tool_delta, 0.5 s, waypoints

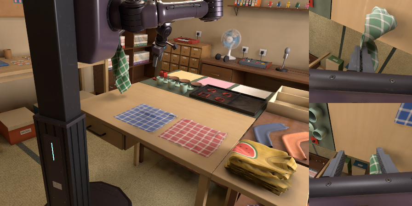R 34 291 1300, -10 91 41, -42 34 -84, 60. L -202 230 1390, 12 93 35, -41 37 -83, 2. Base. Camera 1332, 2 39 92, 100 -6 0

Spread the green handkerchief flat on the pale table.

R500500500 L500500500500500500498 B500500500
